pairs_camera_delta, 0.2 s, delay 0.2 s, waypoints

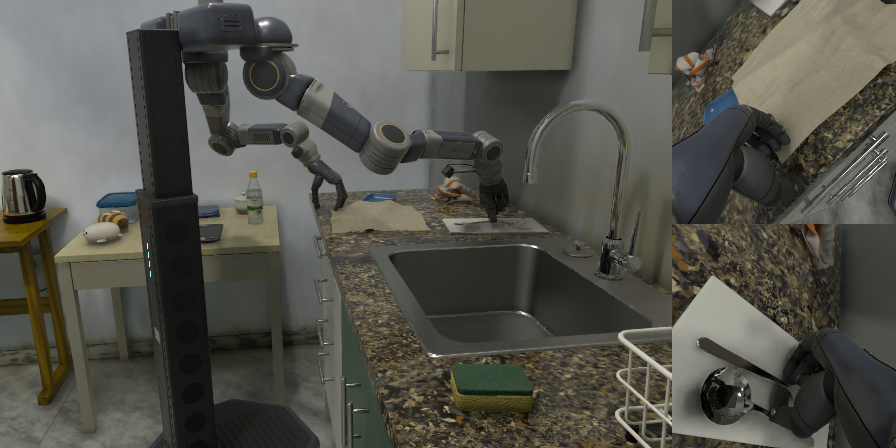R 426 0 1495, 23 97 8, 21 -13 97, 6, tips 17 31 106, 18 61 108, 6 43 74, -10 40 66, -22 39 60. L -28 -57 1692, -7 96 28, -99 -10 9, 42, tips 15 -19 125, 21 -76 125, 4 -75 125, -12 -76 122, -27 -78 109. Base. Camera 1334, -1 -96 -27

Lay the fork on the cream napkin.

R: position x=+0 y=+0 z=+1 rotation rx=+0.2 ry=+0.0 rz=+0.0 grip=-6 thumb thumb_x=+0 thumb_y=+5 thumb_z=+0 index index_x=+0 index_y=-8 index_z=+0 middle middle_x=+0 middle_y=+0 middle_z=+0 ring ring_x=+0 ring_y=-1 ring_z=+0 little little_x=+0 little_y=+0 little_z=+0 | L: position x=-20 y=-6 z=+30 rotation rx=+0.2 ry=+3.1 rz=+1.3 grip=-1 thumb thumb_x=+0 thumb_y=+0 thumb_z=+0 index index_x=+0 index_y=+1 index_z=+0 middle middle_x=+0 middle_y=+0 middle_z=+0 ring ring_x=+0 ring_y=+1 ring_z=+0 little little_x=+0 little_y=+0 little_z=+0 | base forward=-1 left=+0 turn_left=+0.0
